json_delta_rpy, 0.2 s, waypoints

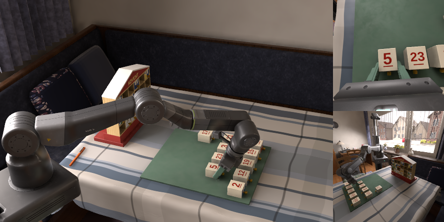R 618 -399 28, -17 44 -88, 93 36 0, 45. Base. Camera -463 -1225 1134, 60 61 -52, 69 -72 -5

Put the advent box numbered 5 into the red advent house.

{"arm": {"position": {"x": 0.7, "y": 0.0, "z": 22.0}, "grip": 0.38}, "base": {"forward": -0.2, "left": 0.0, "turn_left": 0.0}}
